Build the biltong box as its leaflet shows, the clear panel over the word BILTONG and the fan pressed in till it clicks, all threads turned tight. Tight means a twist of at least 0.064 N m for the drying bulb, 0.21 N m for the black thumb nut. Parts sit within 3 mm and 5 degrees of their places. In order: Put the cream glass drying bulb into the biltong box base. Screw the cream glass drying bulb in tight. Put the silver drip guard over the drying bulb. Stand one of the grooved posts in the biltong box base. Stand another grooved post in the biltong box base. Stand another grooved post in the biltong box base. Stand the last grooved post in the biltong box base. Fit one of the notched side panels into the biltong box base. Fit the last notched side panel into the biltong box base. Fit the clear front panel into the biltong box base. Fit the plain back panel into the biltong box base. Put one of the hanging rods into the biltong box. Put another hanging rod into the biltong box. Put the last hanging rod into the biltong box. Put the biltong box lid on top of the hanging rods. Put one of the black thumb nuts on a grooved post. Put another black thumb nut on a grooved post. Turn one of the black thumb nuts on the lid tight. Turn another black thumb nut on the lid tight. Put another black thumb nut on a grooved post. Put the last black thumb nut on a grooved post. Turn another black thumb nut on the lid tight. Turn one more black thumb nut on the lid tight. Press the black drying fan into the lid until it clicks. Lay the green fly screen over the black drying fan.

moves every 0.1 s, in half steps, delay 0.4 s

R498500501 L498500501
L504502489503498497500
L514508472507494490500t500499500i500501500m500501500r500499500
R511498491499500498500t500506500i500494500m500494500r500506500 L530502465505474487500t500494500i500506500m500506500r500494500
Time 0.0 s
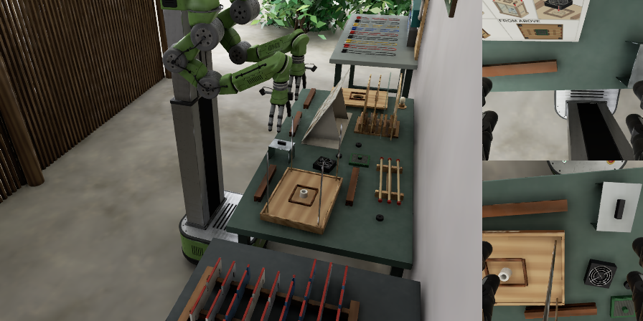C533 R536707650500600500538500593126t518426647i518574647m482574647r482426647e464669664 L562707726500600500462500407126t518574647i518426647m482426647r482574647e496667759

R531496475498500496500t500512500i500489500m500489500r500511500 L550488469497450484500t500488500i500512500m500512500r500488500
R553494457498498495500i500489500m500489500r500511500 L564474476490428483500t500488500i500512500m500512500r500488500
R571492442497498493500t500509499i500489499m500489499r500511499 L571468482486416484500t500491500i500511500m500511500r500489500
R575486427494496492500t500506500i500489500m500489500r500511500 L570466491485412485500t500494500i500511500m500511500r500489500e546506475
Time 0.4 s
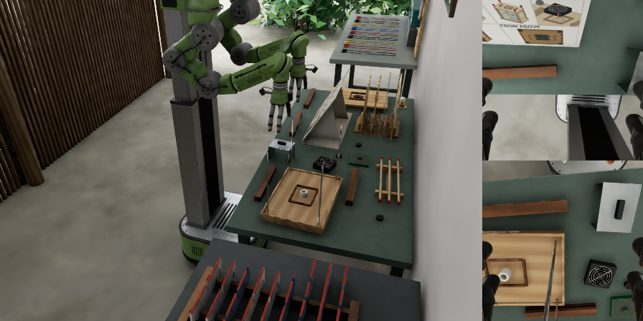C533 R536707650500600500538500593126t518426647i518574647m482574647r482426647e464669664 L564708723504600503465504406126t518573647i518427647m482427647r482573647e498668758

R569480414491496491500t500505500i500489500m500489500r500511500 L570466499482410484500t500495500i500511500m500511500r500489500e539498480
R552474405490494491500t500506500i500488500m500488500r500512500 L566466510480408485500t500495500i500511500m500511500r500489500e537496486
R530468401487492490500t500507500i500489500m500489500r500511500e529492481 L559468520481410487500t500494500i500511500m500511500r500489500e536500488
R509462397485490491500t500508500i500489500m500489500r500511500e525490472 L556470527480410489500t500492500i500511500m500511500r500489500e521500493
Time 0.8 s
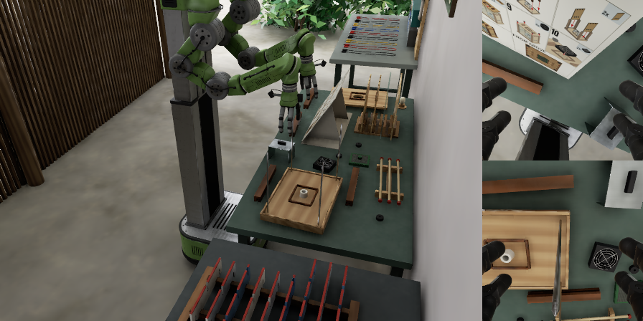C533 R545706642503600499537500593107t518439647i518561647m482561647r482439647e473669662 L576704718513599501509500400105t518561647i518439647m482439647r482561647e507672753

R488460396484488494500t500508500i500488500m500488500r500512500 L555472530479410487500t500492500i500511500m500511500r500489500
R471460397483488497500t500508500i500488500m500488500r500512500 L554474537477410488500t500491500i500512500m500512500r500488500
R458462401484488498500t500509500i500490500m500490500r500510500 L550476548478410490500t500491500i500510500m500510500r500490500
R448462407482488499500t500509500i500495500m500495500r500505500 L545478557476410491500t500491500i500505500m500505500r500495500
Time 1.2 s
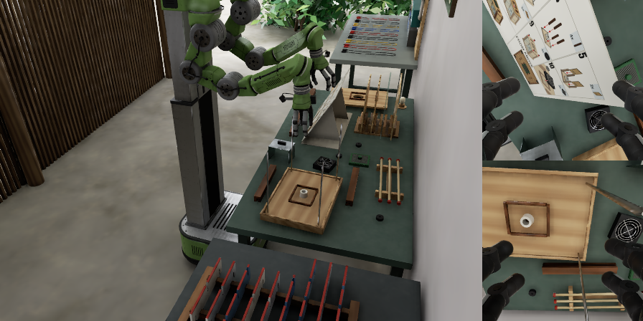C533 R557701621509599492532505595083t518447647i518546647m482546647r482454647e485667655 L592696720523597500572483433083t518553647i518454647m482454647r482546647e515672749

R438464411483488501500t500510500i500496500m500496500r500503500 L543478562477410488500t500491500i500504500m500504500r500496500
R431464415483488501500t500501500r500503500 L538480566475410489500t500499499e528504509
R428466416484488503500t500511498i500481495m500481495r500519495 L534480572475412489500t500489497i500519495m500519495r500481495e525502513
R425468420484490503500t500503500i500499500m500499500r500501500 L531482578475412489500t500497500i500501500m500501500r500499500
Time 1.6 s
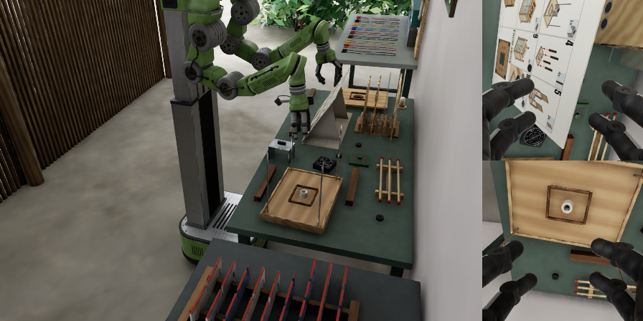C533 R551693599512598483524514596060t518458647i518533647m482533647r482467647e486665650 L603692729529596501595471492060t518542647i518466647m482466647r482534647e522673749

R422474423485490505500t500505500 L527484584475410487500t500496500
R420474424485490505500i500509502m500509502 L523486586475412487500t500499501
R416476426485490505500 L520486590475412487500e519502522
R415476426483492506500 L516486594475412487500
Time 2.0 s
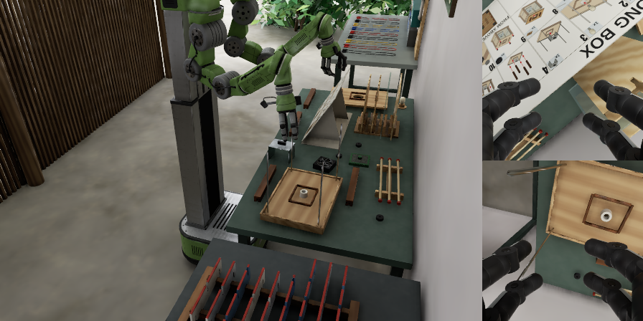C533 R538686581514595473515525596041t518467646i518524645m482524645r482476645e482663647 L611688743534594504577469555042t518533645i518476645m482476645r482524645e528674750

R412480430483492506500 L508488597474412485500
R410486431484492507500 L506490601475412483500
R410486431484494507500 L504488601474412481500
R410490431484494507500 L498490604473412479500
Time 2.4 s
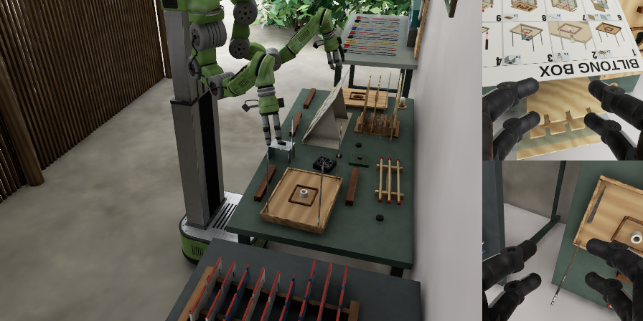C533 R523681567514593466508533594045t518469646i518530647m482530647r482470647e478662644 L616685758537592509534478592045t518531646i518470647m482470647r482530647e533676755

R411494433484494509500 L494490604471414480500
R410500435483494510500 L487490604471414478500
R411504437483496510500 L481490605472414475500
R422504447484498509500 L477492606473414475500
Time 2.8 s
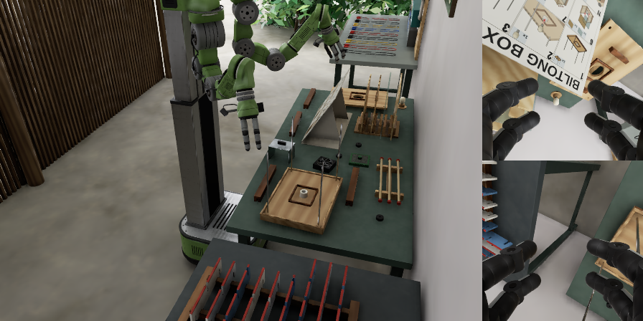C533 R503678550512589455501545589046t518469646i518531647m482531647r482469647e474663640 L618683781540590516464500593045t518531646i518470647m482469647r482531647e537678761

R440504459488500508500 L476492603473416475500
R465502476 L471492601470416472500
R487500490496500502500 L465494599469418470500
L462494596471420469500
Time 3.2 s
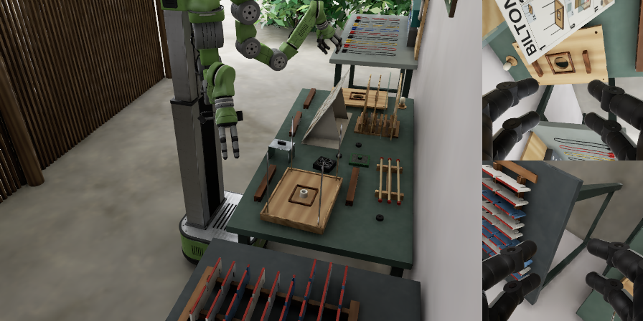C533 R485678537508584447494554584046t518469646i518531647m482531647r482469647e470664636 L616681803543587523419526553045t518531646i518470647m482469647r482531647e539681769

L460492592473422468500
L464492577476432471500
Re501522487 L471494559482448480500e495502513
R497500499 L482496534488468488500e493494508
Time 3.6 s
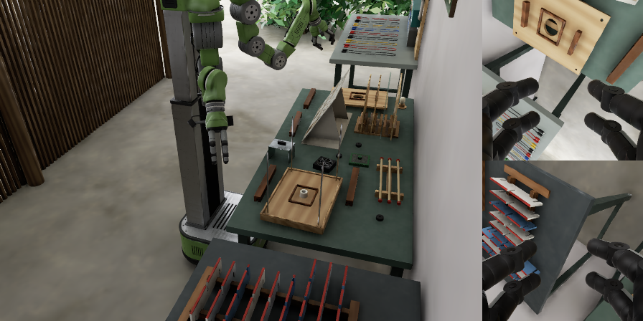C533 R479678532506582443492557582046t518469646i518531647m482531647r482469647e468665634 L610679824544585530413548493045t518530646i518469647m482469647r482531647e539683777

Le495496502
L496496502
hold
hold
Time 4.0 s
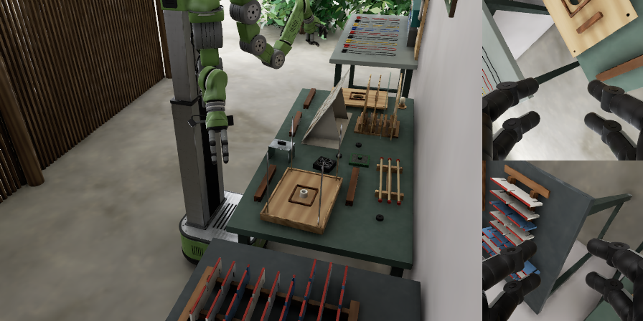C533 R479678533506582443492557582046t518469646i518531647m482531647r482469647e468667633 L605678838545582535433557453045t518530646i518469647m482469647r482531647e537684783

hold
hold
R494498501 L496498502
hold
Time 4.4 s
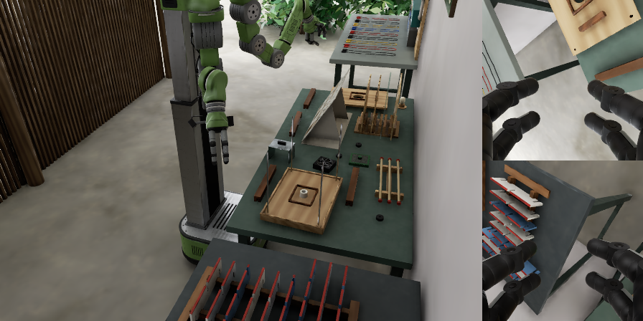C533 R479678532506582443492557582046t518469646i518531647m482531647r482469647e468668632 L604678839544582536437557448045t518530646i518469647m482469647r482531647e536683784

R496498502
hold
hold
E502498
E514487
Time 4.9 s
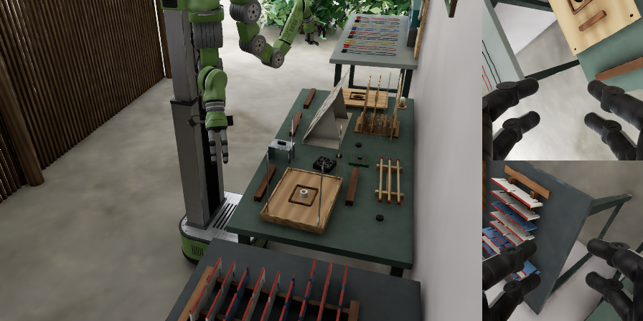C533 R478678532506582443492557582046t518469646i518531647m482531647r482469647e468668632 L604678840544582536437557448045t518530646i518469647m482469647r482531647e536683784

E528474
E534468
E526476
hold
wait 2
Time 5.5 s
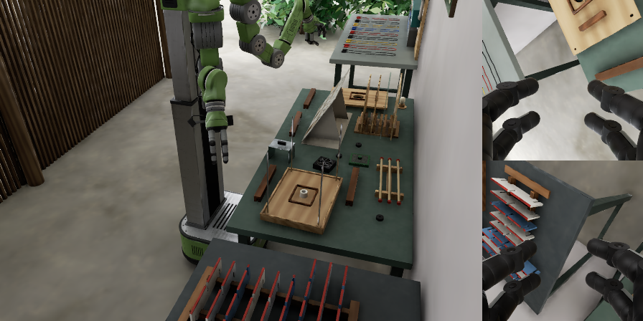C533 R478678532506582443492557582046t518469646i518531647m482531647r482469647e468668633 L604678840544582536437557448045t518530646i518469647m482469647r482531647e536683784

hold
hold
hold
B501501500
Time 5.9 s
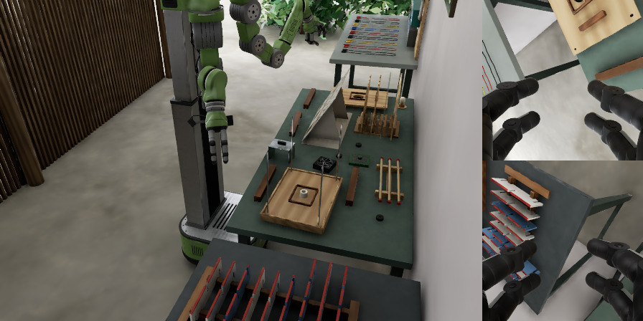C533 R478678532506582443492557582046t518469646i518531647m482531647r482469647e468668633 L604678840544582536437557448045t518530646i518469647m482469647r482531647e536683784

B503505500
B508512501
B514520502
B520528503
B524535503
B528541504
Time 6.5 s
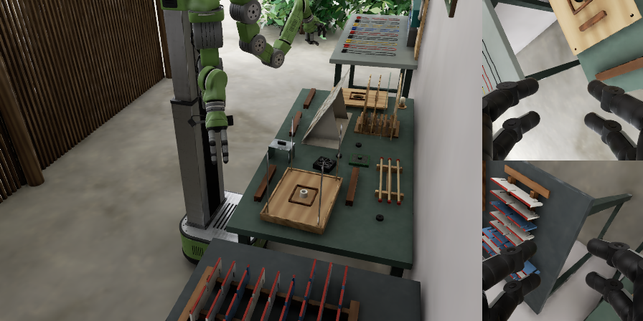C533 R479678532506582443492557582046t518469646i518531647m482531647r482469647e469668633 L604678840544582536437557448045t518530646i518469647m482469647r482531647e537683784

B532547504
B536551504
B539555504
B540558505
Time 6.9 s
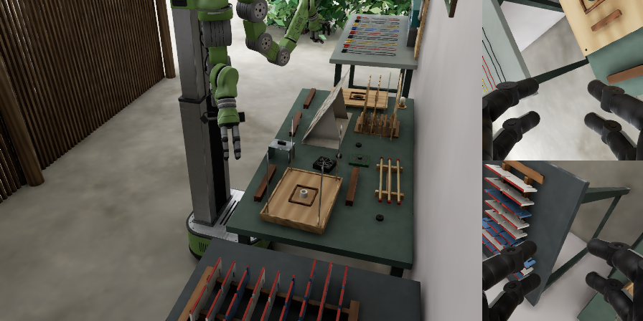C533 R488678538506582443492557582046t518469646i518531647m482531647r482469647e480668640 L611677846544582537437558448045t518530646i518469647m482469647r482531647e547683792

B541561506
B542561506
B542560505
B541559505
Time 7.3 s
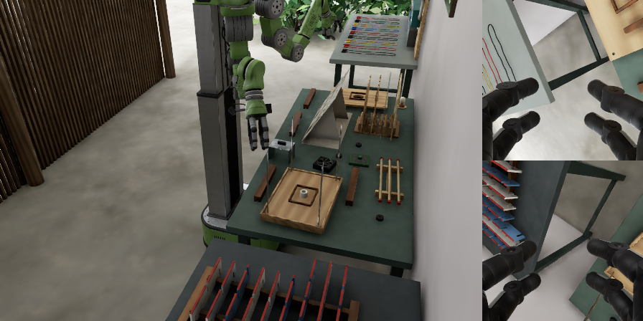C533 R514678554507582443490557581046t518469646i518531647m482531647r482469647e502668654 L633678863544582537438557447045t518530646i518469647m482469647r482531647e567683806

B539556505
B536553505
B533548504
B530543504
